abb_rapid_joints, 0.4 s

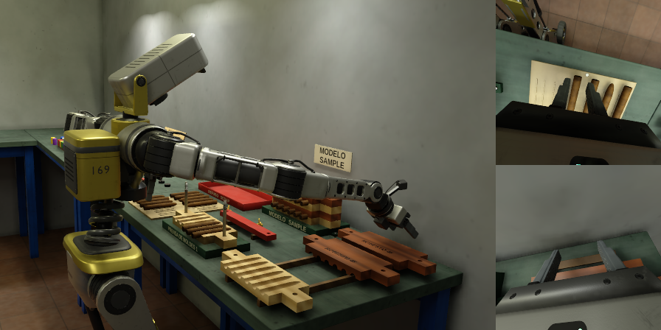R joints 77 34 -88 38 -99 30 8, 744 -369 938, 76 0 -65, 0 -100 0, 70. L joints 97 100 -111 134 -94 90 -146, 223 373 920, -19 0 -98, 0 100 0, 30. Torso joints 432. Base. Camera -403 -1316 1400, 52 83 -19, 85 -53 3
T_ROB_R: MoveAbsJ [77.4,33.7,-87.8,37.8,-98.7,29.6,7.9], vmax, fine, tool0;
T_ROB_R: g_MoveTo 69.8;
T_ROB_L: MoveAbsJ [96.8,99.8,-110.7,133.5,-94.3,89.8,-146.0], vmax, fine, tool0;
T_ROB_L: g_MoveTo 30.3;
Set_torso [432.3];
Set_base [0.0,0.0,0.0];

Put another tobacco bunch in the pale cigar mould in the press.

T_ROB_L: MoveAbsJ [92.9,97.9,-114.1,131.7,-98.4,83.6,-145.1], vmax, fine, tool0;
